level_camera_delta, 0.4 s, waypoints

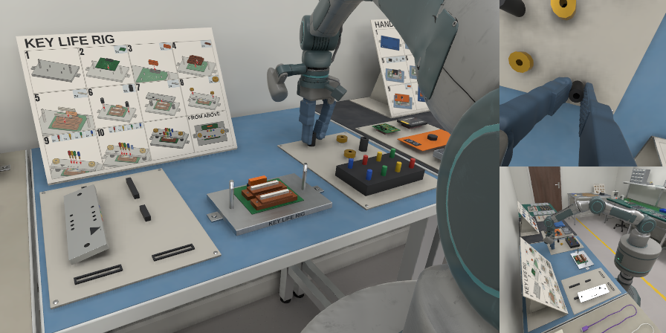R 155 375 899, 0 100 0, -88 0 -47, 18. Base. Camera 396, 1 45 89, 100 -2 0

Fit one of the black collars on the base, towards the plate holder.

R498493498500500500494 B500500500
